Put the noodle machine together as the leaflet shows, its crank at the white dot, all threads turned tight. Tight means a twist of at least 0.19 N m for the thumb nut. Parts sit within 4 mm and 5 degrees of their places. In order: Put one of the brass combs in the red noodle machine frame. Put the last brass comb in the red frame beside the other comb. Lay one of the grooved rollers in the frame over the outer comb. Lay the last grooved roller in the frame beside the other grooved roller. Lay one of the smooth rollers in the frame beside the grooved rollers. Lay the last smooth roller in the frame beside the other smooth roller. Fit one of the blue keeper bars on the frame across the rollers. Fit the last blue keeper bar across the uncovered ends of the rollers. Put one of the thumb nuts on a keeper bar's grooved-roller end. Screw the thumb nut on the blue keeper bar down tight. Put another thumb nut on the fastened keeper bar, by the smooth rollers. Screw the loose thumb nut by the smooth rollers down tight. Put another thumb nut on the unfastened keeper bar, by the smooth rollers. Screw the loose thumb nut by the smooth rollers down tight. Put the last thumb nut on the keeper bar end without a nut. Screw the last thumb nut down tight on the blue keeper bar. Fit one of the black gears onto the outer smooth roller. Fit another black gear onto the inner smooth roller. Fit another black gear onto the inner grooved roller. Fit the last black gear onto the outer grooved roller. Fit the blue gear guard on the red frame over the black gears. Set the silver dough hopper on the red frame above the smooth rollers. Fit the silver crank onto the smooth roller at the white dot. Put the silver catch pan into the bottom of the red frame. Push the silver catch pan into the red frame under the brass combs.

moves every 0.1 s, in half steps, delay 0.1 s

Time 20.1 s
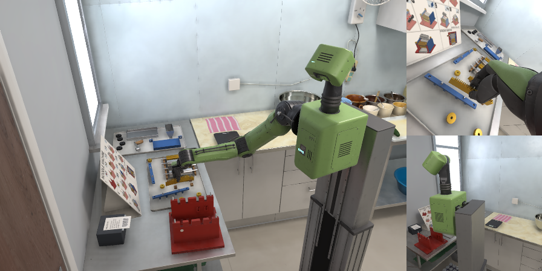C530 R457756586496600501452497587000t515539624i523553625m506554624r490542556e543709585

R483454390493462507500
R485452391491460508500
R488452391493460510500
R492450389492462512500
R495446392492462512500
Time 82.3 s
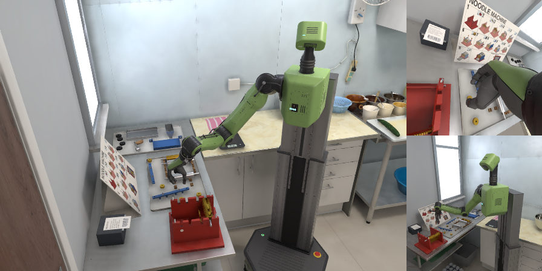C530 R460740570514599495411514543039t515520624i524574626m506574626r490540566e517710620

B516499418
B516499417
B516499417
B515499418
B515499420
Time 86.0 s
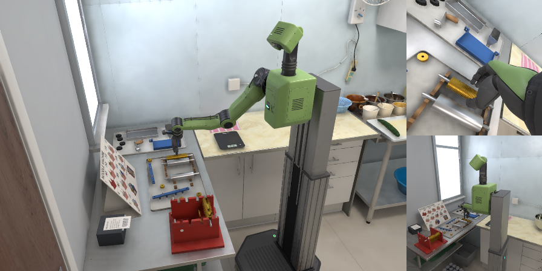C530 R449772676506597478479523595039t515520624i524574626m506574626r490540566e526713668

R501534501
R500528500499500501500
R500518500
hold
hold
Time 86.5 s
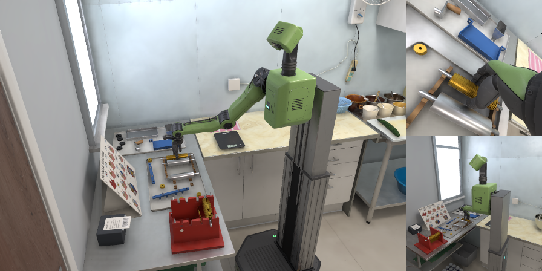C530 R449779676505597476479525595038t515520624i524574626m506573626r490540566e525713667

Rt500504500i500495500m500495500
Rt500505500i500494500
Ri500494500m500494500
Rt500501500i500498500m500499500
Rt501511498i499494499m500495498r500500498
Rt502522494i498489497m500490496r500500497
Rt503529490i498485495m500486494
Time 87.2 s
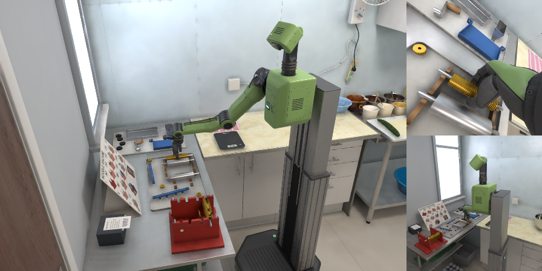C530 R449779676505597476479525595031t515523624i524569626m506569626r490540565e525713667

Rt502528491r500500497
Rt502528491i498485495m499485494r500500497
hold
Rr500500497
hold
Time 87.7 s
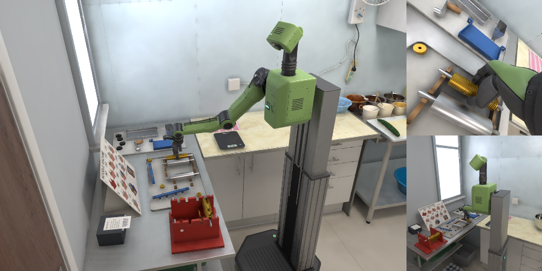C530 R449779676505597476479525595029t515524624i523568625m506568625r490540561e526713667

hold
Rt503528491i499485496r500501497
R501496499
hold
Rr500501499
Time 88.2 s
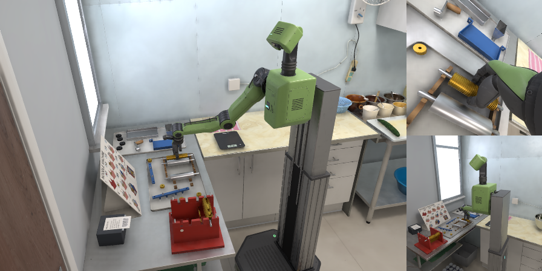C530 R449779676505597476479525595029t515524624i524568625m506568625r490542557e526713667

hold
hold
R500480500
R500462500503500500500
R499454499503500500500
R502448496
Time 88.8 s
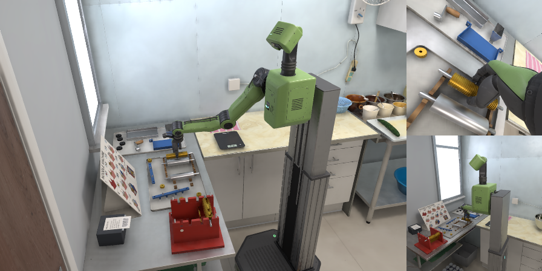C530 R449773676505597477479523595029t515524624i524568626m506568625r490542556e526713668

R499438484501498499500
R497432470499494496500
R492434442495486491500
R489438415489478488500
R488442399485474487500
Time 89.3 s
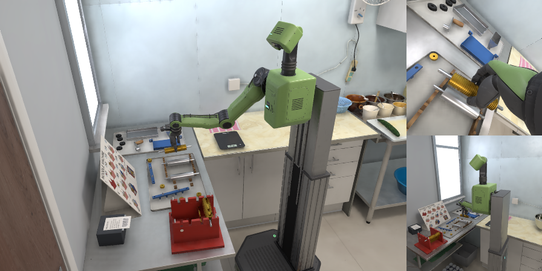C530 R448757664513596475472528592029t515524624i524568626m506568625r490542556e523711664

R491448396485472487500
R492450398483470488500
R495450398485470490500
R496450402486470491500
R497454409488472492500
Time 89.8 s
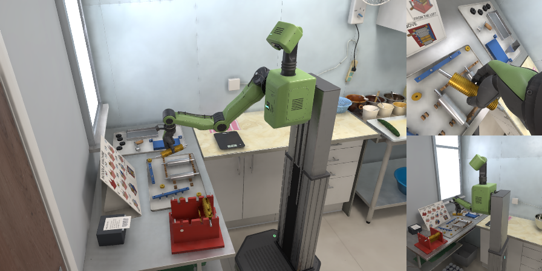C530 R447744637531590469452543576029t515524624i524568626m506568625r490542556e515708649

R498464431489478494500
R500474450493486496500
R501484475496492498500
hold
hold
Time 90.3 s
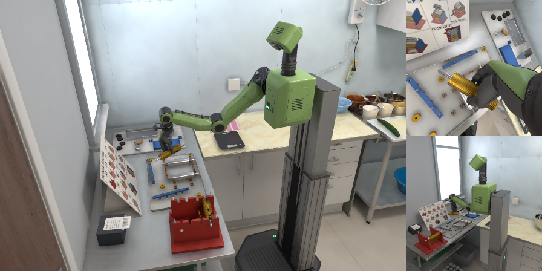C530 R447739626538587468444549567029t515524624i524568626m506568625r490542556e512705643

hold
hold
R501498499
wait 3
B500500503
B500500514
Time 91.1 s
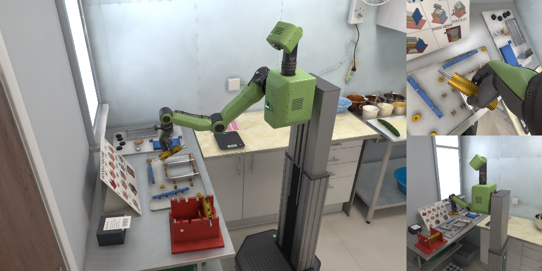C530 R447739626537587468445549567029t515524624i524568626m506568625r490542556e512705642

B500500531
R502496496 B500500546
R500496494 B500500558
B500500566
R501494499 B500500570
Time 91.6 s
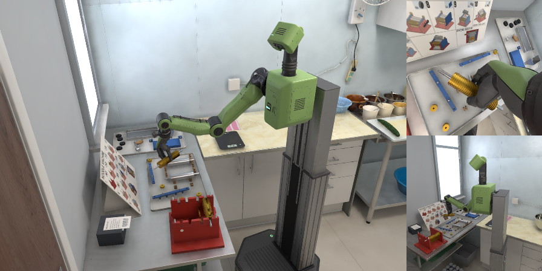C530 R446739602542587474435549558029t515524624i524568626m506568625r490542556e508705625

B500500570
B500500565
B500500557
B500500545
B500500532
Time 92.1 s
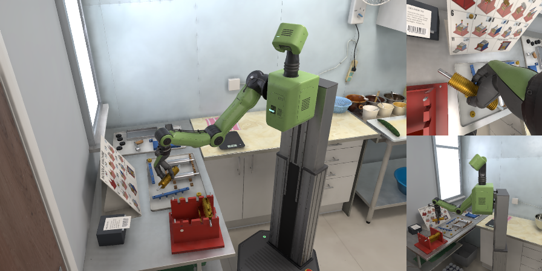C530 R453739565547587485423549541029t515524624i524568626m506568625r490542556e507705604

R500496503 B500500515
R498496504m500486495r500501499
hold
hold
hold
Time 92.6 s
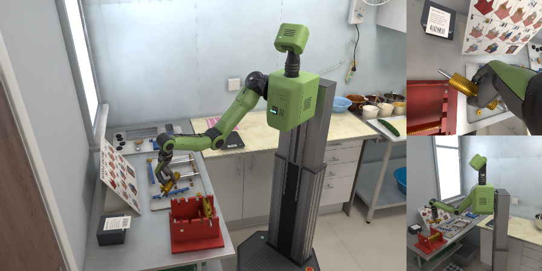C530 R454739559548587487421549538029t515524624i524568626m507569625r490543555e507705601

hold
R503484486496496501500
R508472468493488501500
R523470446490478501500
R543476429489472497500
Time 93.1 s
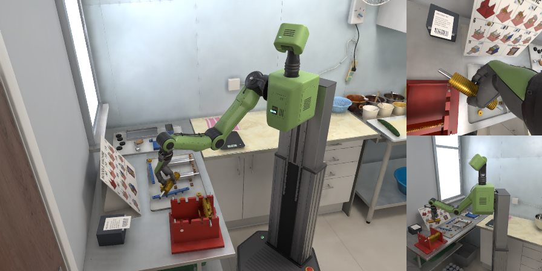C530 R455736555548587487419550531029t515525624i524568626m507569626r490543555e508704597

R562490423492466491500
R576504426493464487500
R584520435496464481500
R587528444499464479500
R584528449501468480500
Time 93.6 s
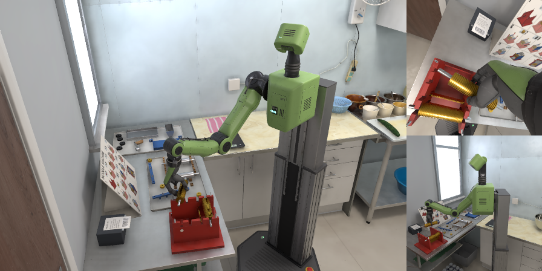C530 R474738536560580499420560502029t515525624i524568626m507569626r490543555e517704585

R575522454502474482500
R549524471502484487500
R524526488500492494500
R507518499
hold
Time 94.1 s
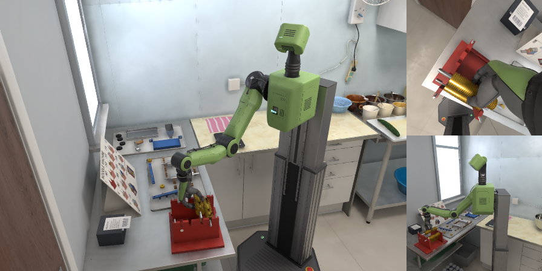C530 R488745529569572511429570489029t515525624i524569626m507569626r490543555e522704581

hold
hold
R503506500501500499500
R501516501503500497500
R500522500
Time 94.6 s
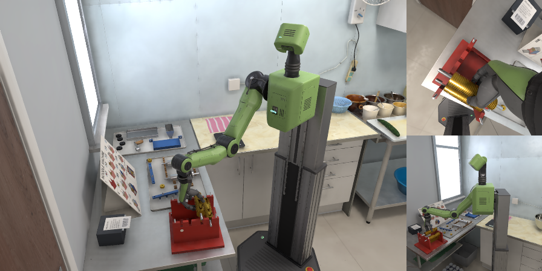C530 R488747529569571511429570490029t515525624i524569626m507569626r490543555e521704581

R499522499
R500522500
R500522500
R499524501
R500522503
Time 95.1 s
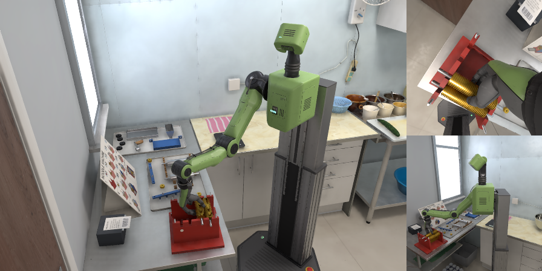C530 R488754529569571512430570490029t515525624i524569626m507569626r490543555e521704581

R499512501
hold
hold
R503512503t503522494i498489497m499489496
Rt501508499i499496499m500496499
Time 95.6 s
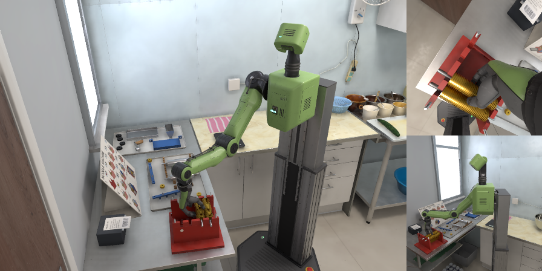C530 R488755528569571512430570490029t514524624i524568626m507568626r490543555e521703580

Rt501499500i500501500m500501500
Rt501498500i501502500m500502500
R501510504500498500500t501497500i500503500m500502500
Rt501496500i500502499m500502499
Rt502496500i500504499m500503499r500498504
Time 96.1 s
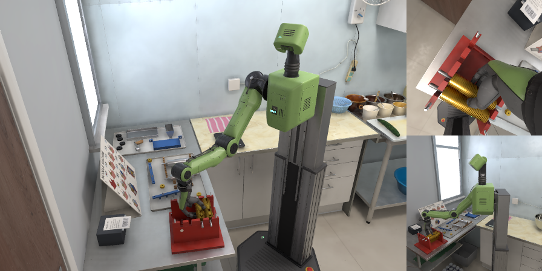C530 R488756528570571512430571490036t513521624i524572626m506572626r490543555e521703580

Rr500497506
R500506506i500501501r500498508
R493490504t502501500i500499500
R489470502t501503500i499500500m500499500r500500505
R482456501501502501500m500499500
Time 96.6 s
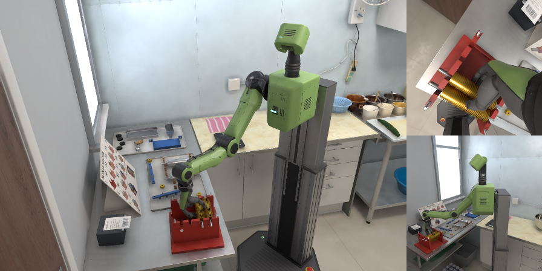C530 R488754529569571512430570490043t515517624i524575626m506575625r490541564e521703580

R477448502500504503500i500499500m500499500
R456440511498508510500i500499500
R433434525497516517500
R414436540494526522500
R408448553493532525500
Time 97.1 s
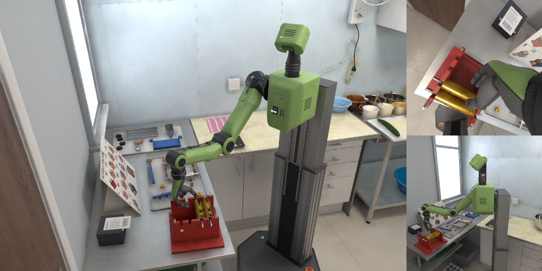C530 R475739532563578504423563496041t516519624i524575625m506575625r490540566e514700584

R413470571496538525500
R422494586498544524500
R440520600502548520500
R457540606507548516500
R474552609508546512500
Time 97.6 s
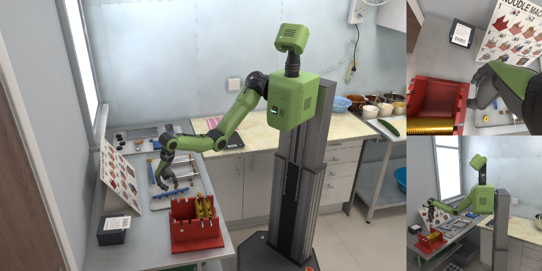C530 R454737553542589483415545528041t516519624i524575625m506575625r490540566e509707602

R486556611510546510500
R498556612511546509500
R503554612512544508500
R507550613514544509500
R513546614514544509500
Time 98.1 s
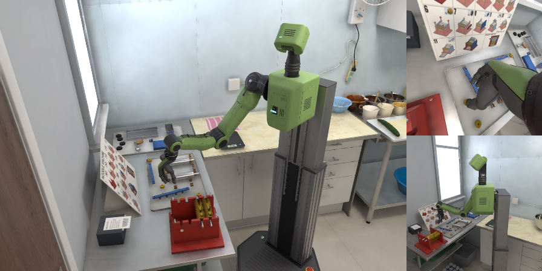C530 R451752582524594478432533565041t516519624i524575625m506575625r490540566e514716624

R519544614517542509500
R522542614517542509500
R526536610517540509500
R526532601517536509500
R524526581514528509500
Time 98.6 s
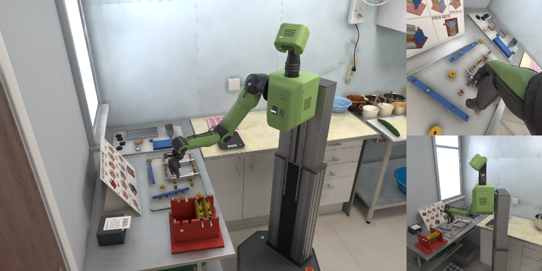C530 R456763612508599486460516590041t516519624i524575625m506575625r490540566e520719645

R519518559510518507500
R510510531506510503500
hold
hold
hold
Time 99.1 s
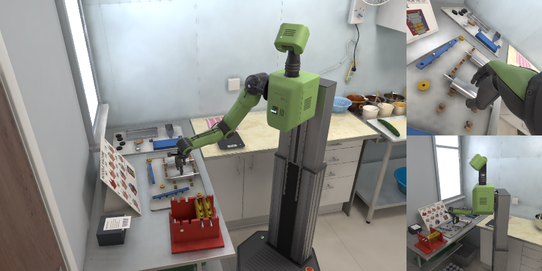C530 R459767623502600491472509595041t516519624i524575625m506575625r490540566e523719650

hold
B500500493
B500500484
B500500481
hold
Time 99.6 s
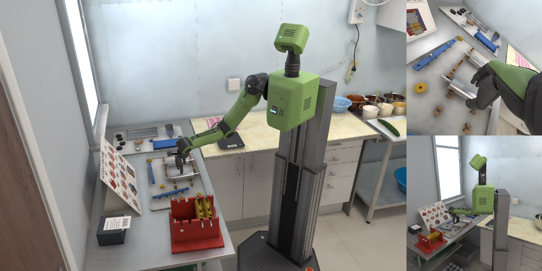C530 R459767627502600491474509596041t516519624i524575625m506575625r490540566e524719653

hold
hold
B500500500
hold
hold
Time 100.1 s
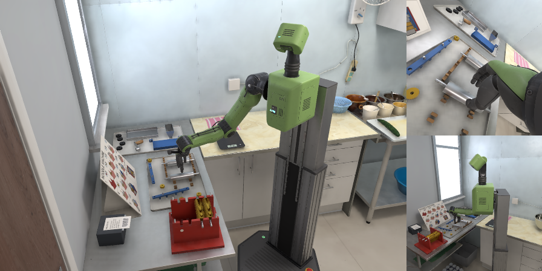C530 R460767629502600491475509596041t516519624i524575625m506575625r490540566e524719653

hold
R500518494497500500500
R502536490496500498500
R503540492496500498500
R502538496496500498500
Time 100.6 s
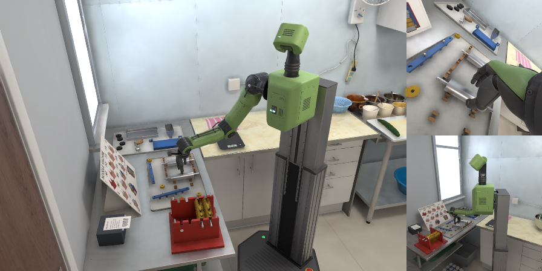C530 R460772627503599489475512596041t516519624i524575625m506575625r490540566e525720652

R501536499497500500500
R500532500497500500500
R500520500
hold
hold
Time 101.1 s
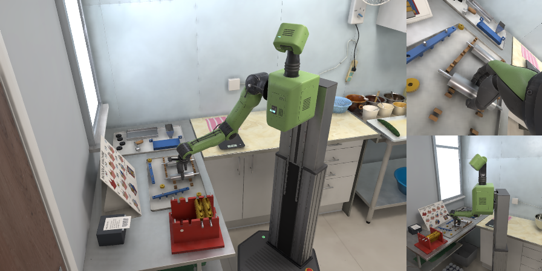C530 R460779627504599486475514596041t516519624i524575625m506575625r490540566e526720650

Rt499503500i500496500m500496500
Rt499504500i500495500m500495500
Rt500504500i500495500m500495500
Rt500504500i500495500m500495500
Ri501500500m500500499
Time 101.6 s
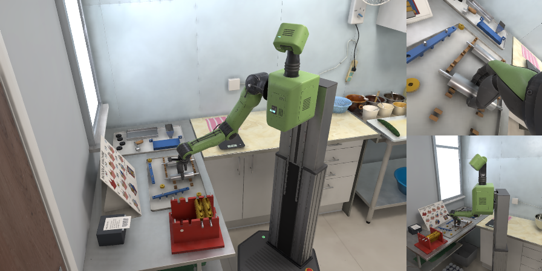C530 R460779627504599486475514596033t515522624i524571626m506571625r490540566e526720650

Rt501508498i500496499m500495498r500500499
Rt502519495i499491497m499490496r500500497
Rt503527491i498486496m499486495
Rt502526492r500500497
Ri498486497m500486495r500500497
hold
Rt503526492r500500497
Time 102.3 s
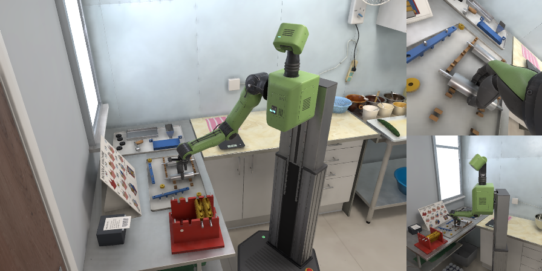C530 R460779627504599486475514596030t515524624i524569625m506569625r490541561e526720650

hold
R501496499r500501497
R501482499
R501464499503500500500
R500452497504500502500i498486496r500501498
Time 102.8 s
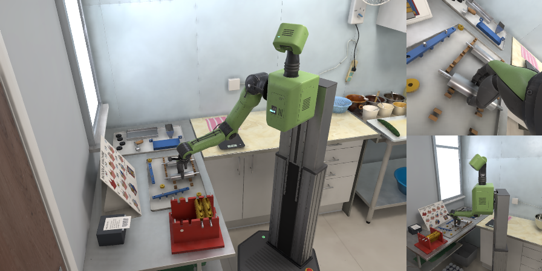C530 R460776627504599487475513596030t515524624i524569625m507569625r490542558e526720651

R500444494
R496436479500492500500
R490430457496484498500
R485434432490474495500
R482440407485466495500
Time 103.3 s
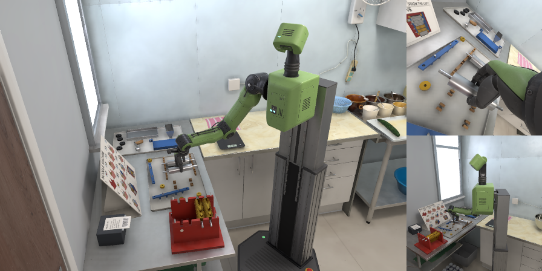C530 R458760619506599486465515592030t515524624i523569625m507569625r490542556e522719648

R482446396483460494500
R485448391483456494500
R491450391485454492500
R495448389486452491500
R499448391486450491500
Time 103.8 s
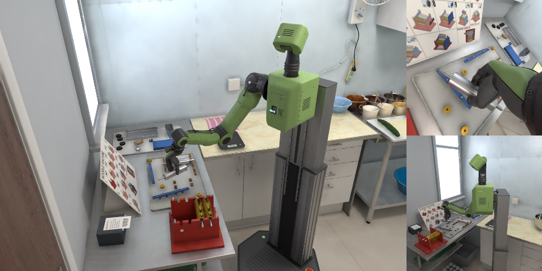C530 R455747590521595477433531568030t515525624i523569625m507569625r490542556e516718629

R505448388488448492500
R512452387489446491500
R521456388490442490500
R532474396496440484500
R540492408499442482500
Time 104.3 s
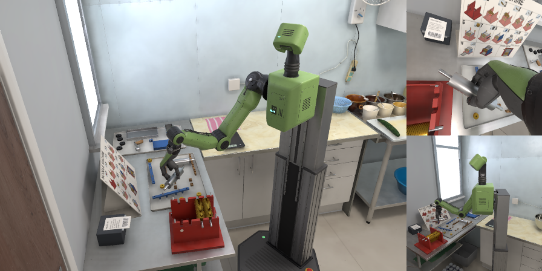C530 R460736561542590486413544523030t515525624i523569625m507569625r490542556e514712606

R539504433502454482500
R533506456502468487500
R519504479502482493500
hold
hold
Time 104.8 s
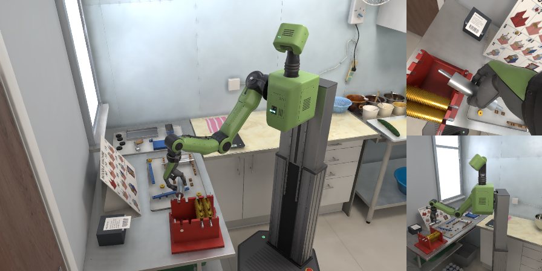C530 R467738552553585500415553500030t515525624i523569625m507569625r490542556e515708597

B500500501
R501496499 B503500511
B507500528
R500496494500500500500t501526492r500501500 B510500544
B511500548
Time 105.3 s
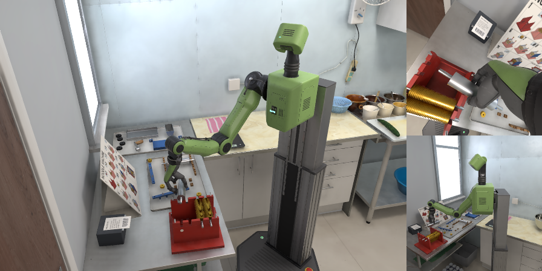C530 R469738540553585503415553494030t515525624i523569625m507569625r490543556e514708589

B509500540
B505500522
hold
R501494510
hold
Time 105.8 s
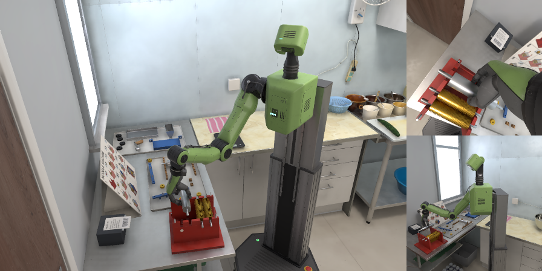C530 R473738528552585507416553488030t514525624i523569625m507570625r490543556e514708581

hold
hold
hold
R501494501
hold
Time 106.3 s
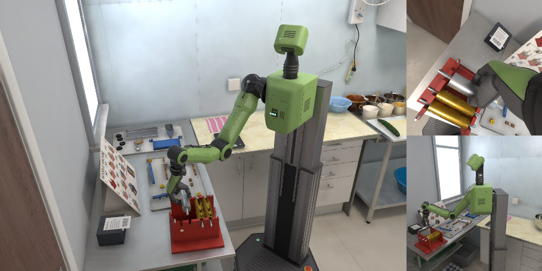C530 R473738528552585507416553488030t514525624i523569625m507570625r490543556e514708581

hold
R506510495499498499500t503526492m499486495
R513524491
R513532493499498499500
R507528496
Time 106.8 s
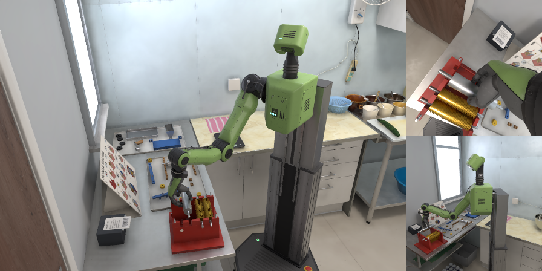C530 R475743527553584507417554486030t514525624i523570625m506570625r490543556e516710581

R504514499
R503502500
hold
hold
R500504500501500499500
R499514499503502497500
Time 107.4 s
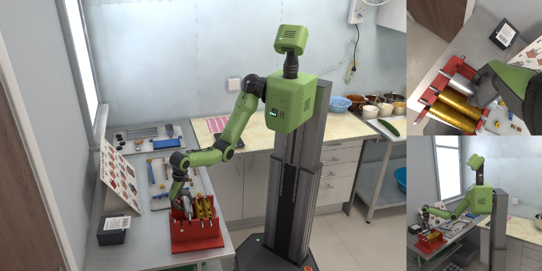C530 R475745527553584507417554486030t514525624i523570625m506570625r490543556e517710581

R499522499503502497500
R500522500
R501522501
R501522501
R500524500
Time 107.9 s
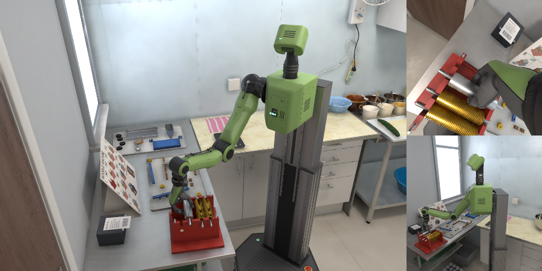C530 R475752527555583508418556488030t514525624i523570625m506570625r490543556e517711582

R500522500
R500512500
hold
hold
R500502500t502513497i500492498m500493498
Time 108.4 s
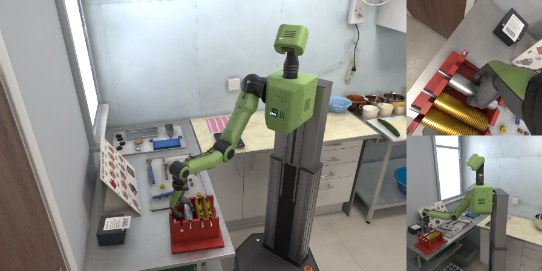C530 R475756527555583508418555488030t514524624i523569625m506569625r490543556e517711582

Rt499500500i500499500m500499500
Rt500499500i500502500m500502500
Rt500498500i499503500m500503500
Rt500497500i500504500m500504500
Rt500495500i500505500m500505500r500499502
Rr500498506
Rt501498500r500497507
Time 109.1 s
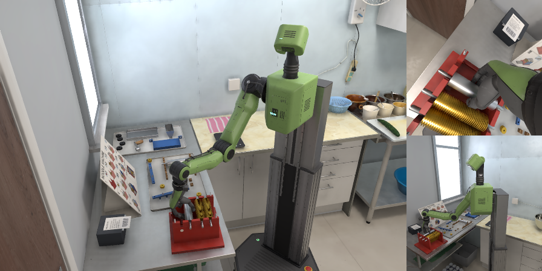C530 R475756527555583508418555488041t514519624i523575626m506575626r490543557e517711582

Rr500498506
Rr500499504
R500490500r500500503
R496474498
R490460498t500501500i500499500m500499500
